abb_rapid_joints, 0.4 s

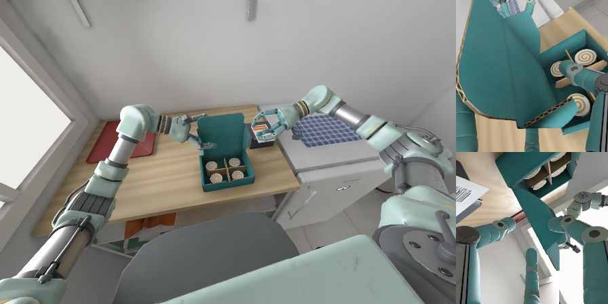R joints 62 62 -59 86 -70 84 54, 508 -254 1011, 6 88 -48, -43 45 78, 49, tips 0 -33 147, 28 16 146, -28 16 146. L joints 53 15 -37 89 118 -92 75, 524 -72 1015, -6 -89 -46, -100 7 -1, 77, tips 0 47 146, 40 -23 147, -40 -23 147. Torso joints 366. Base. Head -15 48. Camera 103 -23 1399, 64 -17 -75, -26 -97 0
T_ROB_R: MoveAbsJ [61.9,62.1,-59.5,86.2,-69.7,84.4,53.7], vmax, fine, tool0;
T_ROB_R: g_MoveTo 49.2;
T_ROB_R: Set_thumb [0.0,-32.7,146.6];
T_ROB_R: Set_index [28.2,15.9,146.2];
T_ROB_R: Set_middle [-28.4,16.1,146.2];
T_ROB_L: MoveAbsJ [53.0,14.7,-36.9,89.3,117.6,-91.8,74.6], vmax, fine, tool0;
T_ROB_L: g_MoveTo 76.8;
T_ROB_L: Set_thumb [0.0,46.8,146.4];
T_ROB_L: Set_index [40.0,-23.0,146.5];
T_ROB_L: Set_middle [-40.2,-22.9,146.7];
Set_torso [366.3];
Set_base [0.0,0.0,0.0];
Set_head [-15.0,48.0];

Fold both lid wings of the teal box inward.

T_ROB_R: MoveAbsJ [62.1,60.8,-59.0,84.6,-69.2,84.9,51.0], vmax, fine, tool0;
T_ROB_R: Set_thumb [0.0,-32.6,146.5];
T_ROB_R: Set_index [28.3,16.0,146.2];
T_ROB_R: Set_middle [-28.5,16.2,146.2];
T_ROB_L: MoveAbsJ [52.5,16.3,-36.5,90.3,119.2,-92.0,74.7], vmax, fine, tool0;
T_ROB_L: g_MoveTo 76.3;
T_ROB_L: Set_thumb [0.0,46.3,146.3];
T_ROB_L: Set_index [39.5,-22.7,146.7];
T_ROB_L: Set_middle [-40.3,-22.8,146.9];
Set_base [0.0,0.1,0.0];
